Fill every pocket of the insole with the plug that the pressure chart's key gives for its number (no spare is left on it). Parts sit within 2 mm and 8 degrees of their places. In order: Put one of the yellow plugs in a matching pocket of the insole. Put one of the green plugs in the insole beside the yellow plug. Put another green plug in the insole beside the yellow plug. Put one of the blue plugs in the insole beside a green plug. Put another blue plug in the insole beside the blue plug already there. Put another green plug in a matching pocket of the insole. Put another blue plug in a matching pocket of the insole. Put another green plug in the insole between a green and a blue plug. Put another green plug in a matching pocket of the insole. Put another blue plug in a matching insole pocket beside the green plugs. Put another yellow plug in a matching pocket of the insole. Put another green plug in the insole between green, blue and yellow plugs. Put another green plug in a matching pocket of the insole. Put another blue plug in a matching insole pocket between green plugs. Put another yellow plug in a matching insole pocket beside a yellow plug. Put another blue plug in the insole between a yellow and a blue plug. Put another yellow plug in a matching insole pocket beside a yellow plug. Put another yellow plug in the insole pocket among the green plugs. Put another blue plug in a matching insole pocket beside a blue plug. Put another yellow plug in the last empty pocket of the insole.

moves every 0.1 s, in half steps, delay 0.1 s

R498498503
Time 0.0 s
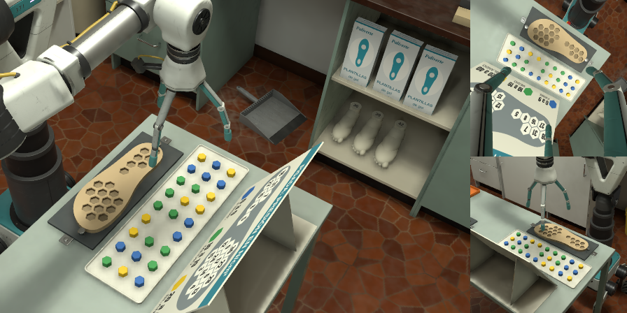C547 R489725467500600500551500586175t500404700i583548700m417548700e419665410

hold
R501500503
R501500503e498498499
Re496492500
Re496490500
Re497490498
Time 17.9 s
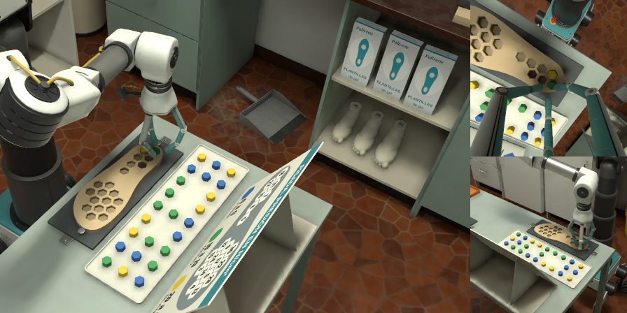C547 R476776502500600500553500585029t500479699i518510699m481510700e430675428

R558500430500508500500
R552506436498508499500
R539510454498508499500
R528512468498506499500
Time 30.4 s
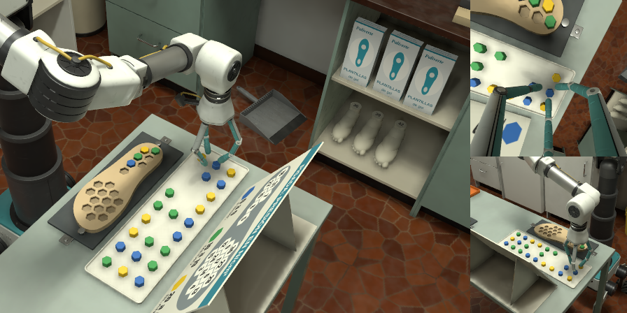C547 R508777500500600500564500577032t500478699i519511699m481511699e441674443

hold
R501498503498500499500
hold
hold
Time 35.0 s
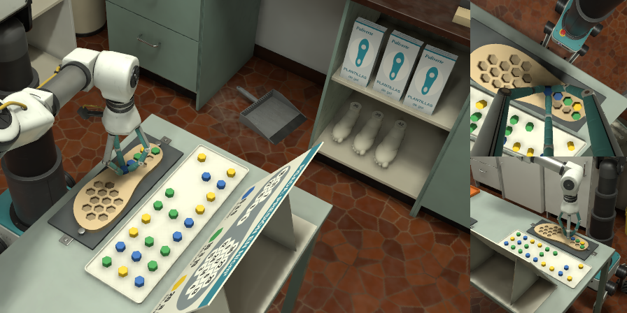C547 R456779489500600500551500586014t500485699i511506699m489506699e414675414

Rt500499500i501500500m499500500
R501498503500502500500t500498500i502501500m499501499
R503488502500504500500t500498500i502501500m498501499
R511478498500506500500t500497500i503502500m498501500
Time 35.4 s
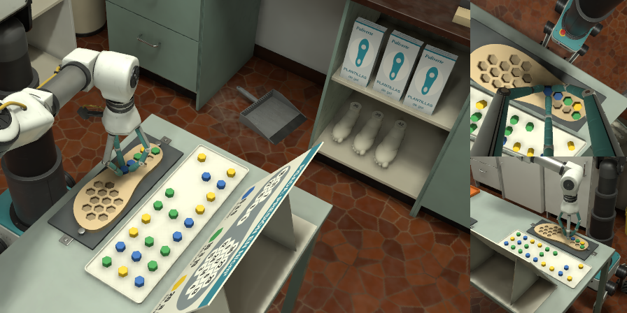C547 R456779489500600500551500586019t500482699i513507700m487507699e414675414

R529478488500508500500t500495500i506504500m494503500
R550484477500512500500t500497500
R576492465500514500500t500498500m496503500
R596496457500514500500e521480508
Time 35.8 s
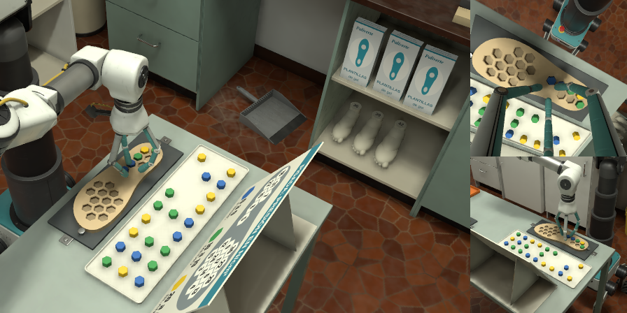C547 R462776486500600500556500583030t500478699i519511700m482510699e415673414

R597502455500514500500e525484513
R588504461498514499500e524490515
R564510470498512499500e516500512
R545510481499510497500
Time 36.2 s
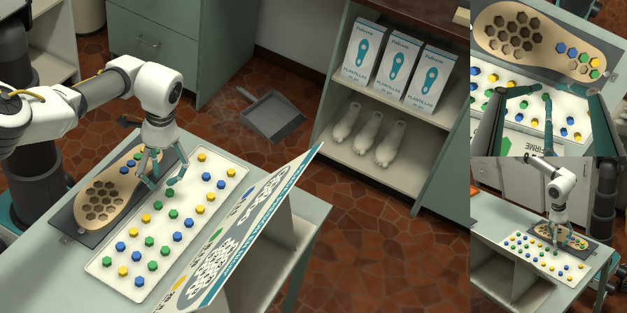C547 R479776478499600500564500577032t500478699i519511700m481511699e419671416

R523508491
hold
hold
R499498502
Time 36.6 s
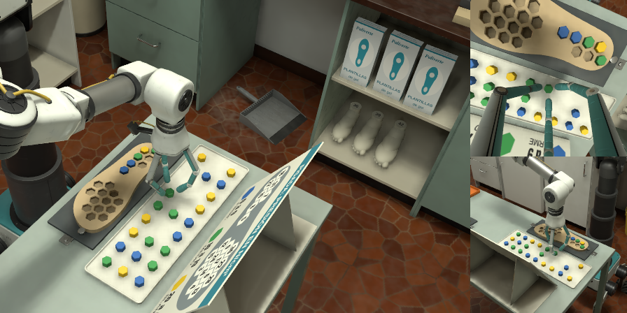C547 R484778475500600500566500575032t500478699i519511700m481511699e421671418

hold
R499502502t500502500i497498499m501499500
R499514502t500505500i495497499m503498500
R499526502i496497500
R500522504t500504500i497498500m503498500
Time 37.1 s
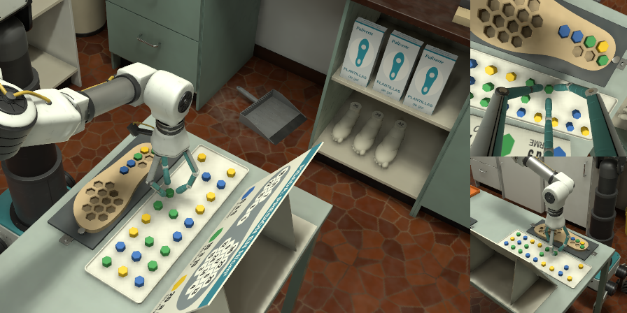C547 R484780475501600500566500575025t500481699i516509699m483510699e421672418

R500508504500502500500t500504500i497498500m503498500
Rt500504500i496498500m503498500
Rt500504500i496498500m503498500
Rt500501500i500501500m503498500
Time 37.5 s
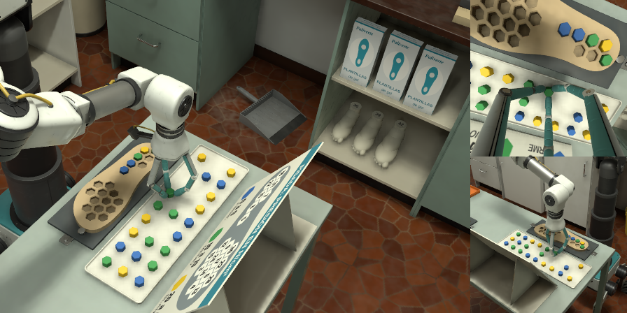C547 R484782475500600500567500574017t500486699i513507699m486508699e421674419

Rt500503499i496498499m504498499
Rt500507497i491494496m509495496
Rt500506498m507496497
R499490502t500504499i494496498m505497498
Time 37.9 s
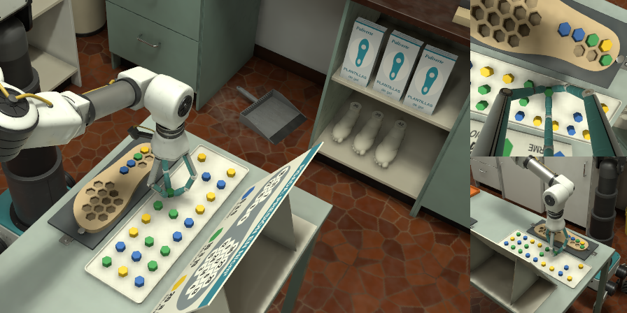C547 R484782475500600500567500574015t500487699i512507699m487508699e421674419

R498482503
R489470502500498500500m506497498
R476464504499494502500t500505498i493496497
R453468503499492502500
